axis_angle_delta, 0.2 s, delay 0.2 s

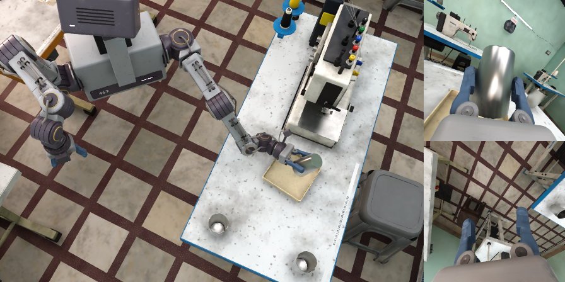R 355 -234 375, 0 0 -100, 0 100 0, 72. L 549 511 122, 80 56 20, 52 -82 24, 62. Camera 907 -31 1429, -39 18 -90, 37 93 2

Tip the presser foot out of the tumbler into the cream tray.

left position: -0.5 -0.8 3.2; rotation: 0.88 -0.46 0.15 13.1; gripper: 5.2
